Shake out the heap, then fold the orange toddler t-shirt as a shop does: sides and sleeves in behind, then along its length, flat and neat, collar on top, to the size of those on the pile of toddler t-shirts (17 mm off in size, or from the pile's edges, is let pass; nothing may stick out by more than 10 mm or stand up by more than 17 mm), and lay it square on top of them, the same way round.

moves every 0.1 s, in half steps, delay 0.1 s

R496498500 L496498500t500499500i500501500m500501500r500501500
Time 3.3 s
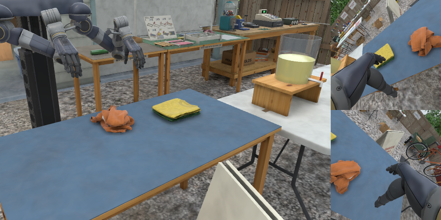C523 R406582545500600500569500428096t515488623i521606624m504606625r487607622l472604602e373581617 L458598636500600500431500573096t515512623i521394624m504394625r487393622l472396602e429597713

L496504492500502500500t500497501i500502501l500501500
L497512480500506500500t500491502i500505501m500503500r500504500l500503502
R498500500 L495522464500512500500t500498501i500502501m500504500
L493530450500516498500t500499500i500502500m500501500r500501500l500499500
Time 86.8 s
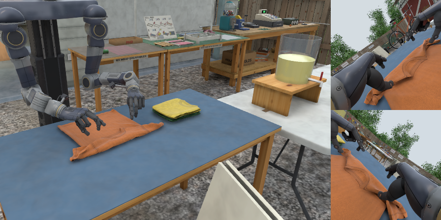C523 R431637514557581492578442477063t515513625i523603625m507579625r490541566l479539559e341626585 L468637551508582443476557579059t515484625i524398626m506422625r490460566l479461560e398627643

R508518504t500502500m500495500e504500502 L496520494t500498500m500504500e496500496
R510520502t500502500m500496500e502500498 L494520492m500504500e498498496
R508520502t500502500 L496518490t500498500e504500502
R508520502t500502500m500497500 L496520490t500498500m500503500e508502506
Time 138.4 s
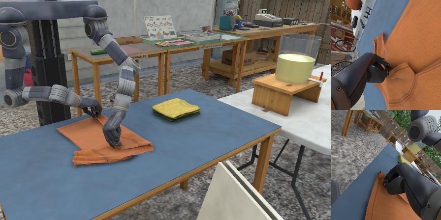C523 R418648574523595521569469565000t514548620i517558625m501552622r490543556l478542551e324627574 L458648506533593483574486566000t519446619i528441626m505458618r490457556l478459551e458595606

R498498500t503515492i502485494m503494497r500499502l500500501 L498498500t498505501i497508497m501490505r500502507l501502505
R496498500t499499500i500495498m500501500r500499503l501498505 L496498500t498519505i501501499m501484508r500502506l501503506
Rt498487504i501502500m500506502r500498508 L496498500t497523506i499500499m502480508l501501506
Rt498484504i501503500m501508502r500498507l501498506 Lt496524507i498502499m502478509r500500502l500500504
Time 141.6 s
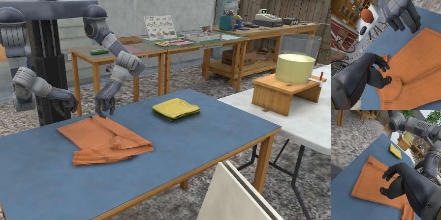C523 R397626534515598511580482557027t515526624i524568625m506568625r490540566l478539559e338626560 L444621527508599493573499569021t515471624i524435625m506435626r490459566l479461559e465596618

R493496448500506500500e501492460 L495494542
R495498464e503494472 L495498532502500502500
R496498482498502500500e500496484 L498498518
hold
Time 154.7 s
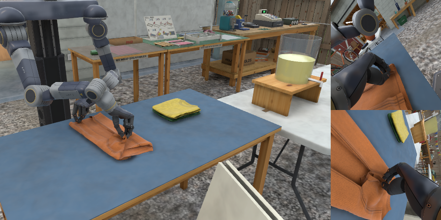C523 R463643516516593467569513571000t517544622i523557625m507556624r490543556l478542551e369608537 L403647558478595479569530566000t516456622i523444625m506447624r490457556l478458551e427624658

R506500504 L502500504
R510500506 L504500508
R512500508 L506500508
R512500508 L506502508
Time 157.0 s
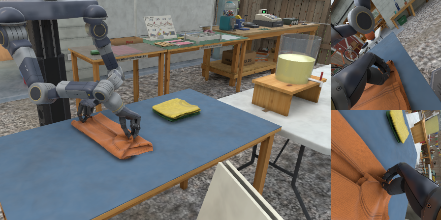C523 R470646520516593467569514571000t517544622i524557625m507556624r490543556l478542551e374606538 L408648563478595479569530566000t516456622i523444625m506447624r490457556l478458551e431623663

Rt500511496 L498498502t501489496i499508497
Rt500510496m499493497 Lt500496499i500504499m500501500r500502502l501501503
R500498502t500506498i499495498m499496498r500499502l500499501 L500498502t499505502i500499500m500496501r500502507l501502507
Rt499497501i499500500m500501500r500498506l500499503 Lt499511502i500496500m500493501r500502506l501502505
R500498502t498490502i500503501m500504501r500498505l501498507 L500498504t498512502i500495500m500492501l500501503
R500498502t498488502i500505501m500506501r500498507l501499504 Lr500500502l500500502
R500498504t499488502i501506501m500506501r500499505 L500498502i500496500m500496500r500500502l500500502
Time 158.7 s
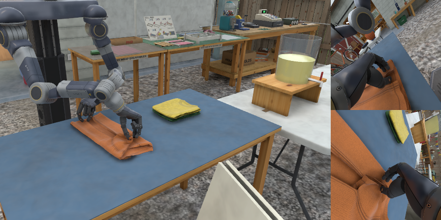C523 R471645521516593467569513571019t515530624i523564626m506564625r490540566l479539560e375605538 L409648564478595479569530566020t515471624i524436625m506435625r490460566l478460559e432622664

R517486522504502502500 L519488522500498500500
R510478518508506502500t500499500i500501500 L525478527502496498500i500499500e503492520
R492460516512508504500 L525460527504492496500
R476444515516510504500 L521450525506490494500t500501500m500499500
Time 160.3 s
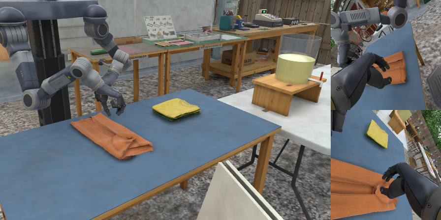C523 R445622532508599490594496535023t515528624i524566626m506566626r490540566l479539560e360617545 L428627583492598481536521591024t514473624i524434625m506434625r490460566l478460559e439606688

R438486496506520500500 L513488520502480500500e511462536
R436488496506520500500 L513490520502482498500e509462534
R432490496508520498500 L514490518502482498500e507462532
R430490494508520498500m500501500 L512492518502482498500t501501500i500499500m500499500e505462530
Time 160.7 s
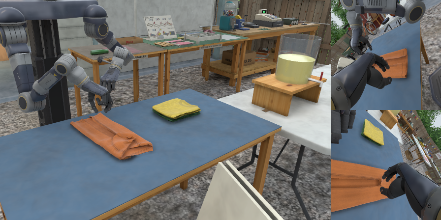C523 R431620531508600494598494520024t515527624i524567626m506566626r490540566l479539560e351622550 L432625587495598481522519596024t514473624i524434625m506434625r490460566l478460559e441598696

R428492492506518498500 L512494518502482498500e503464528
R426494490506518498500 L510494518502482500500e499468526
R426496492506518500500 L510496516500482500500e491476522
R432496492506518500500t500499500 L508496514500484498500e486486518
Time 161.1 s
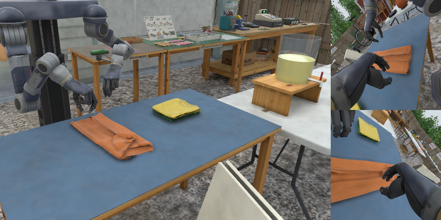C523 R415618529509600498599491505025t515527624i524567626m506567626r490540566l479539560e344625557 L435624591498598482509518598026t515474624i524433625m506433625r490460566l478460559e440591702

R448498493504512500500 L504498510502488498500e494490512
R464498495504508500500 L502500506502492500500e502486508
R482500498 L502500504e504490504
L500500502e502496502
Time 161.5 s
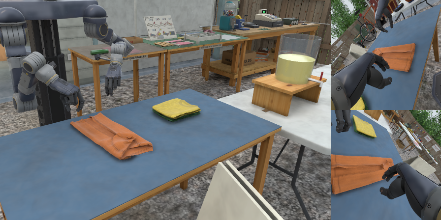C523 R407618528509600500600491498026t515526624i524567626m506567626r490540566l479539560e340626561 L436623593499599483502517599026t515474624i524433625m506433625r490460566l478460559e439588704

hold
hold
R492500512500502500500 L494500498500498500500e506504496
R483504524502504500500 L490500494502496502500e514508490
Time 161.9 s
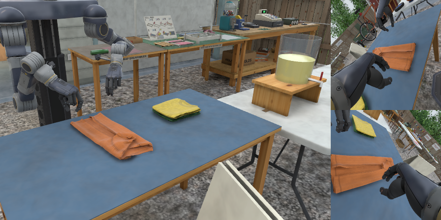C523 R407618529509600500600491497026t515526624i524567626m506567626r490540566l479539560e340627561 L435624593499599483502517599026t515474624i524433625m506433625r490460566l478460559e440588704

R475510537502506498500 L486502490502494504500e514516482
R469516547504510498500 L482506488504492504500e513522476
R469520551506510500500 L480510487504490504500e511526472
R471522549504510500500i500501500 L478514485504490504500e511528472
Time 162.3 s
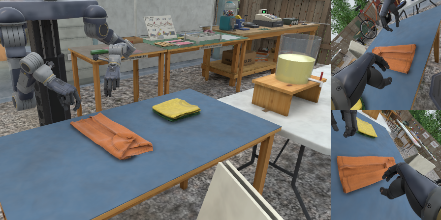C523 R402621537510600502599491491026t515526624i524567626m506567626r490540566l479539560e332628574 L433625590497599485497515599026t515474624i524433625m506433625r490460566l478460559e443593699

R475524545504510498500 L480518485504490504500e515522472
R477526543506510498500 L482520488504490504500e517514474
R479530539506510500500 L482522490506490506500e519512476
R483530536504510500500 L482524488504490506500e519512474
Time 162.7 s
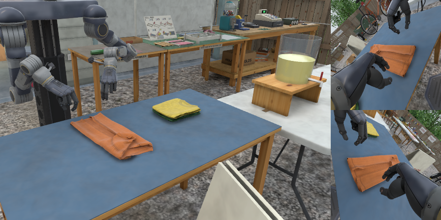C523 R396627547510599505598491483026t515526624i524568626m506567626r490540566l479539560e321624591 L429629588494599488488511599026t515474624i524433625m506433625r490460566l478460559e446597694

R489532532504510498500 L482526488504490504500e517510476
R491534528504510498500m500501500 L482528490504490504500t500501500i500499500e515510476
R495536524504510500500e473472549 L482530490504490504500e515510476
R499538520506508500500 L484532492504490504500e517508476
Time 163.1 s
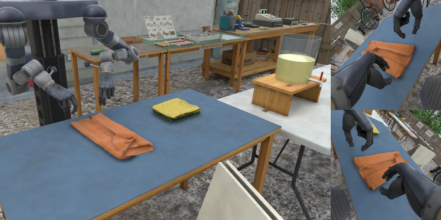C523 R394634554511599508597491475026t515526624i524568626m506568626r490540566l479539560e312618603 L425635585491599491480507598026t515474624i524432625m506433625r490460566l478460559e450599688

R504540516504506498500 L484536492e517502480
R508542516 L482542492e514500482
R506544512 L484544494500500500500e506504490
R502542508 L490542498e496506498
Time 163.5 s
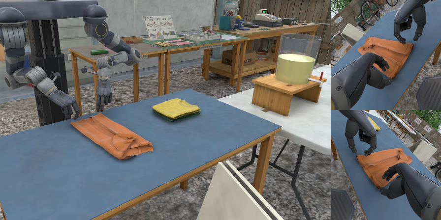C523 R396643558512599509596491472026t515526624i524568626m506568626r490540566l479539560e308614608 L422644583490599492477505597027t515474624i524432625m506433625r490460566l478460559e453600685

R500532504 L496532500e494504502
R500520502 L498520500e496502502
R498510500 L498510500m500499500e496502502
R498504500
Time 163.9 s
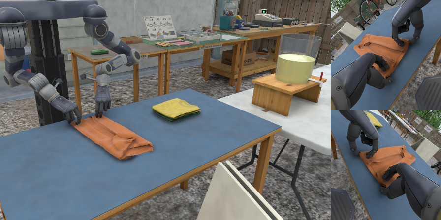C523 R396650558512599509595491472026t515526624i524568626m506568625r490540566l479539560e307612609 L421650583490599491477506597027t515474624i524432625m506434624r490460566l478460559e452600685

hold
hold
Ri500499500m500499500 Lt500498500
R498500500500500498500m500499500 L500504502498500500500t501492498i500503499m500502500r500500499l501500499e510492500
R498500500498500496500t501505499i500496499m500498499r500500499l500500499 Lt501483495i499507498m500506498r500500497l501500498e510490502
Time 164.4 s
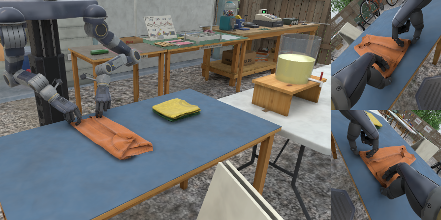C523 R396650558513599509595490472026t515526624i524567626m506568625r490540566l479539560e307612610 L421650583490599490477507597024t515472624i524433625m506433624r490460566l478460559e452600685

R500500498498500496500t500502500i500498500m500497500l500501500 L500504500498500500500t501482495i499508498m500507498l501500497
Rt501507499i500496499m500497499l500500499 L500504500496500500500t502479492i499511497m500510497r500500497
R500500500500500496500t501515496i499492498m500493498r500500497l500501498 Lt502483493i499510497m499509497r500500497l500500498
R500500500498500496500t503526490i498486495m499488495 L500502500498500498500t501488495i499509498m499508498r500500497l500500498
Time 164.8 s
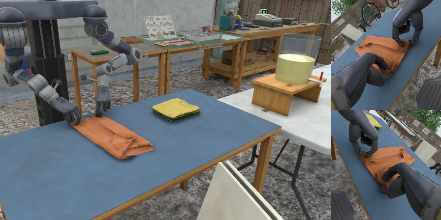C523 R396650558516598508595487472014t516534623i523562625m506564624r490540565l479539558e306611610 L421650582490599488477510597000t517455619i523440623m506441622r490460562l479460556e452599686

R500500500498500496500t502523491i498487496m499488496r500500497l501500497 L500502500496500498500r500500497l500500498
R502500500498500496500t502515493i499491497m500491497r500500497l501501498 L500502500496500500500t501488495m500507498r500500497l500499498e510490500
R502500498500500496500t502515493i499491497l501501498 L500502498498500500500t502486494i499510497m500508498l500499498e522488491
R502500498500500496500t502517492i499489496m500491496r500500497l500500498 L502502496498500498500t502484493i498511496m500509497r500499498l500499498e520490489
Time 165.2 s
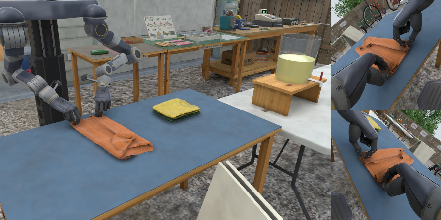C523 R397650558519598507595484472000t517543620i523557624m506558623r490540561l479540555e306611611 L421650582491598485477512597000t516455620i523441624m506443622r490460558l479459553e454598686

R504500496498500496500t502518492i498488496m499490496l500500498 L502502494496500498500t502483493i498512496m500509497l500499498e514492492
R506502498498500496500m499489496r500501497l500500498 L502504494t502482492i498512496m500509496e508496494
R506502498i498488496l500501498 L502504494498500500500i498513496m500510496r499499499e504500496
R504500498500500498500t502520491i498487495m499488495r500501498l500501498 L502504496498498500500t502481491i498514495e502502498
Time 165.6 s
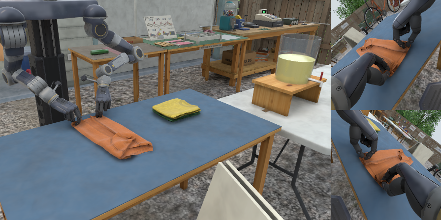C523 R398650557521598506594481472000t517543621i523556624m506558624r490540558l479541553e305611610 L421650581491598483477515596000t516455621i523442625m506444623r490459557l478459551e456597685

Rr500501498 Lr499499499
Ri498487495l500501499 Lt502480490m499511495r500499499
Rt502521490i498486495m500488494r499501499 Li497514494r500498499
Rr499502499
Rm500487494
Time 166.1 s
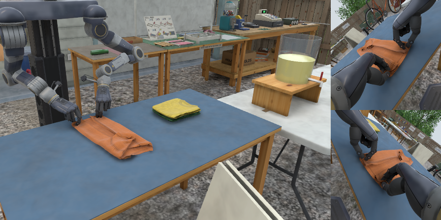C523 R399650557522597506594481472000t517543622i524556625m506557624r490543556l478542551e306611610 L421650580492598482477516596000t516455621i523442625m506444623r490457556l478458551e456597685

R498502500t502522490
R500504500
Ri496486494
Rt502523489m500487494
Ri497485494
hold
Rm498486494
hold
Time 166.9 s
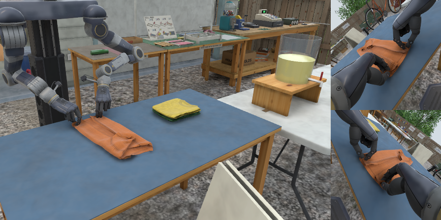C523 R399650557522597506594481472000t517543622i524556625m507557625r490543556l478542551e306611610 L421650580492598482477516596000t516455621i523442625m506444623r490457556l478458551e456597685

Ri496485493m498486493
hold
R498504498t502524488
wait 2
R500496498 L502498498
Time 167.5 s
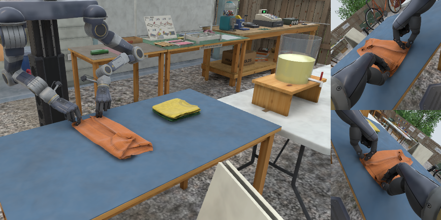C523 R399650557522597506594481472000t516543622i523556625m504557625r490543556l478542551e306611610 L421650580492598482477516596000t516455621i523442625m506444623r490457556l478458551e456597685

R500486496502502502500 L504488496502498502500
R504474492504504504500 L506474494504496502500
R506466492506504506500 L508464494504496504500
R508462490506504506500 L508462492504496504500t502479490
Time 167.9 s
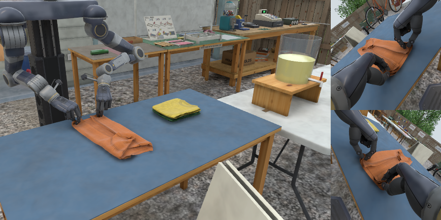C523 R399646556520598508594483470000t516543622i523556625m504557625r490543556l478542551e309614608 L423646579490598483475514596000t516455621i523442625m506444624r490457556l478458551e459596683

R510462488506504504500 L510462490504496504500
R510464488506506504500 L510464488504496504500
R510466486506506504500 L510464488504494504500i498515494m499512494
R512466484504504504500 L512466486502494504500
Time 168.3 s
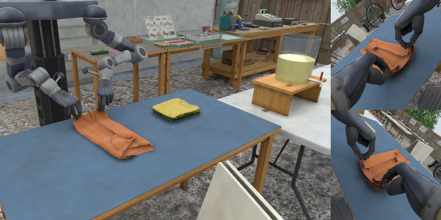C523 R402637553516598512593489465000t516543622i523555625m504557625r490543556l478542551e315620600 L426637577487598486470509595000t516455621i523442625m506444624r490457556l478458551e462595678

R514466484504504502500 L514468484502494504500
R516468482506506502500 L516468482502494504500
R517470480506506502500 L519468480502496504500
R517472480504504502500 L519472478502496504500
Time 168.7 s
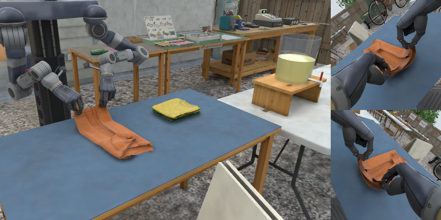C523 R405631550515598514592492462000t516543622i523555625m504557625r490543556l478542551e323625588 L429631574484598487466507594000t516455621i524443625m506444624r490457556l478458551e466595673

R516476482504504502500 L517476480500496502500
R512482486 L512482486500496502500
R508488492502502500500 L508488490
R502494496 L504494496500498500500
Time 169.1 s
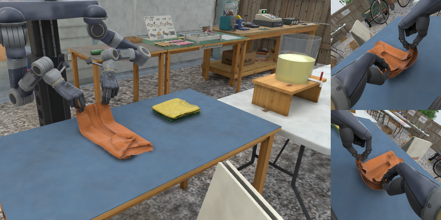C523 R409626546514598516591494459000t516543622i523555625m504557625r490543556l478542551e328627578 L432626570482598487464505593000t516455621i524443625m506444624r490457556l478458551e468594670

Lt503479489
hold
hold
hold
hold
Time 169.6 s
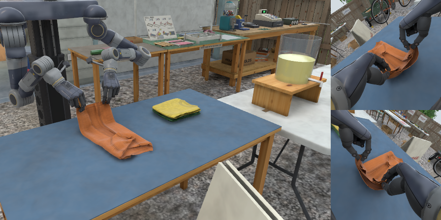C523 R409626546514598517591494459000t516543622i523555625m504557625r490543556l478542551e328627578 L433626569482598487463506593000t516455621i524443625m506444624r490457556l478458551e468594669

R498498502
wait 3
R504494494 L504494494
R510486486502502502500 L512486486502498502500
R519478478504504502500 L523478479504496502500
R525474471504506502500 L529474471502494504500
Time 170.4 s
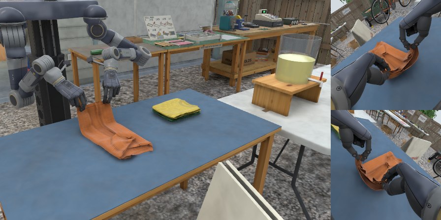C523 R411624544513598517591495458000t516543622i523555625m504557625r490543556l478542551e332628571 L435624567482598488462504593000t516455621i524443625m506444624r490457556l478458551e470593666

R529474467504506502500 L531474467502494504500
R529476467504506502500 L533476469502494504500e521476467
R531480465504506502500 L535478467502494504500
R531484463504506502500 L535484465502496504500
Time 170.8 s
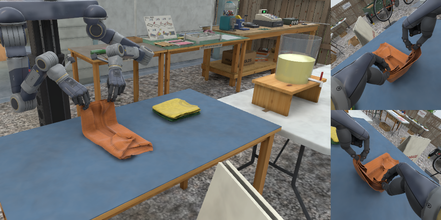C523 R418618537512597520589499454000t516543622i523555625m504557625r490543556l478542551e341626557 L443619560479597489458501591000t516455621i524443625m506444624r490457556l478458551e474589659

R533488463504504502500 L535488465502496504500
R535490463504504502500 L535490463502494504500
R535492463506506502500 L535490463504494504500
R535492461506506502500 L535492463504494504500
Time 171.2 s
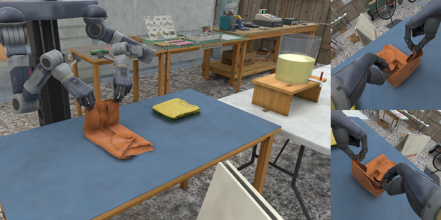C523 R426616528510597523587502451000t517543622i523555625m504556624r490543556l478542551e349622547 L451616552476597491455497589000t516455621i524443625m506444624r490457556l478458551e477586652

R537494461504506502500 L537494461502494504500e511480466
R537496463504506502500 L537496461502494504500
R535500463504506502500 L537500463502494504500
R535504463504506502500 L535504465504496504500
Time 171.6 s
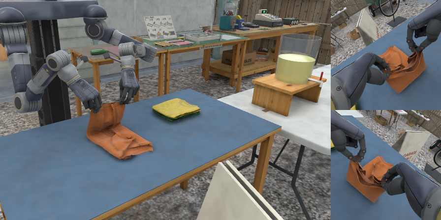C523 R435615520509596527585507447000t517543622i523555625m504553623r490543556l478542551e355617540 L459615543473596492451493587000t516455621i524443625m506444624r490457556l478458551e479583644

R535508463506504504500 L535508463504496504500
R533514463506504504500 L535514463504494504500
R533518463504504502500 L535518465504494504500
R533522465504504502500 L535520465504496504500e499492464
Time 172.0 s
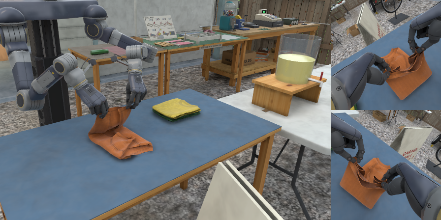C523 R444618510507595531582512444000t517543622i523555625m504553623r490543556l478542551e361612535 L469619534469595495448488584000t516455621i524443625m506444624r490457556l478458551e479582637

R533522465506506502500 L531522467504496506500e497492464
R531524467506506504500 L531524469504496506500e495496464
R529528469504504504500m501490495 L531528469504496504500
R529530471504504504500 L529530469504494504500
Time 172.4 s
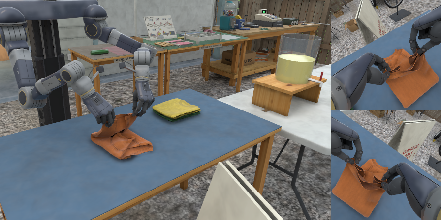C523 R451624503505593535580518442000t517543622i523555625m505553623r490543556l478542551e366607532 L476624527464593497446482582000t516455621i524443625m506444624r490457556l478458551e478580629

R527532471506506504500 L527534471504494504500
R525536473506506504500i497485494 L527538473506494504500
R523540475504504504500 L525540477506496506500
R521540477504504504500 L521540477504496506500
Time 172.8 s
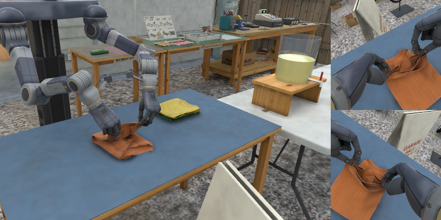C523 R456631497503592539577523441000t517543622i522555625m506553623r490543556l478542551e371602530 L481632521461592500444477580000t516455621i524444625m506444624r490457556l478458551e475581620

R519540480506504504500 L519540480504498504500
R514538484506502504500i499484493 L514536484504498504500
R508528490 L508528490502498504500
R504518494502500500500 L504518494502500502500
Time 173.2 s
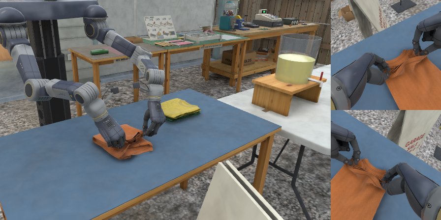C523 R461641493500590543575529441000t518543622i525554625m506552623r490543556l478542551e375597528 L486641516456590502444471578000t516455621i524444625m506444624r490457556l478458551e471582612

R500508498t500524488i495485494m499490495 L502508500
Rt500524488
hold
hold
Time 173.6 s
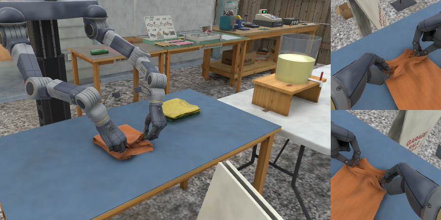C523 R461642492500590544575529441000t517543622i524554625m505551623r490543556l478542551e376596528 L486642516456590503445471578000t516455621i524444625m506444624r490457556l478458551e470582611

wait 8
R496498504 L494498504 B502500500
R492498508 L492498508 B504500500
R488500512 L490500512 B507500500
R486500516 L486500516e508502516 B509500500
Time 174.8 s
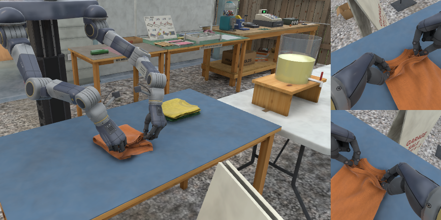C523 R461642493500590544575529441000t517543622i524554625m505551623r490543556l478542551e375598528 L486642516456590503444471578000t516455621i524444625m506444624r490457556l478458551e472583611

R484498518 L484498518e509502520 B512500500
R481498520e482516502 L481498520e507506522 B513500500
R479500521 L479500521 B514500500
R477498521 L477500523 B514500500
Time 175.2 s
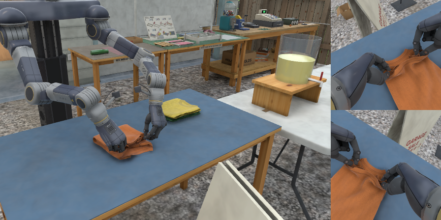C523 R461642492500590544575529441000t517543622i524554625m505551623r490543556l478542551e375603525 L486642516457590502444471578000t516455621i524444625m506444624r490457556l478458551e478584613

R477498523 L477498523 B515500500
R479498523 L479496523 B514500500
R481500522 L481498522 B513500500
R482498518 L481500520 B512500500
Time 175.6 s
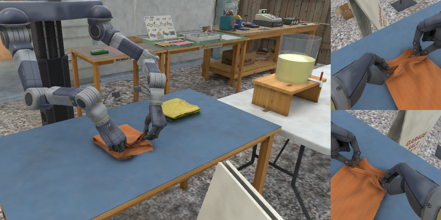C523 R461642493500590544575529441000t517543622i524554625m505551623r490543556l478542551e375608523 L486642516456590502444471578000t516455621i524444625m506444624r490457556l478458551e483586614

R484498516 L484498516 B510500500
R488500512 L488498512 B508500500
R490498510 L490498510 B506500500
L494498506
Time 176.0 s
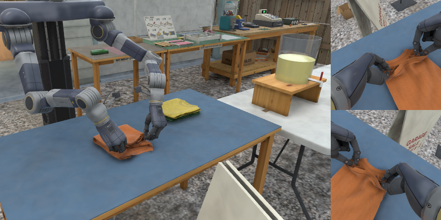C523 R461642492500590544575529441000t517543622i524554625m505551623r490543556l478542551e375610522 L486642516456590502444471578000t516455621i524444625m506444624r490457556l478458551e486588615

hold
hold
hold
hold
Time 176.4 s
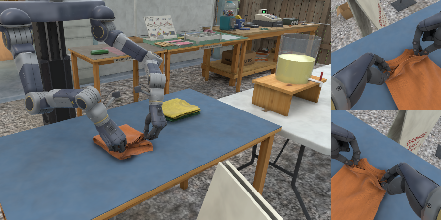C523 R461642492500590544575529441000t517543622i524554625m505551623r490543556l478542551e375610522 L486642516456590503444471578000t516455621i524444625m506444624r490457556l478458551e486588615

hold
R500500498500502500500 L500500498500498500500
R502502498500504502500 L502500496502496500500
R504504496502506502500 L506502494502494502500
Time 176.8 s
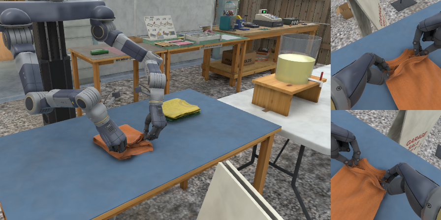C523 R461642492500590544574529440000t517543622i524554625m505551623r490543556l478542551e376610522 L486643516456590502444470577000t516455621i524444625m506444624r490457556l478458551e486588614

R508504492502508502500 L510504492502490502500
R508504490502510502500 L510506490502490502500
R508504492502512502500 L510504488502490502500
R508506492502510502500 L510504490502490502500
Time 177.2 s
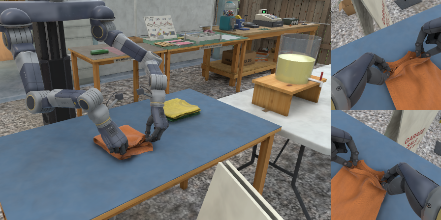C523 R464644490502589546569532435000t517543622i524554625m505551623r490543556l478542551e378608521 L489644513454589501439468572000t516455621i524444625m506444624r490457556l478458551e485587611

R506506492502508502500 L508504492502492502500
R504504496502508502500 L506502494502494500500
R502502498 L502500496502496500500
L502500498
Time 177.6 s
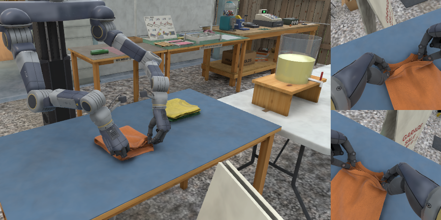C523 R465645489503588547565534432000t517543622i524554625m505551623r490543556l478542551e379607521 L491645512453588500436466569000t516455621i524444625m506444624r490457556l478458551e484586608

L500498500
hold
L498498502
hold
Lt502481491i497512495m500511495
R500498500t501519492i497488495m501494497r500500502l501499501 Lt502485493i497510496m500509496
R500498498t499505498i499496498m501501500r500498506l501497503 L500498500t501487495i497509497m500508497
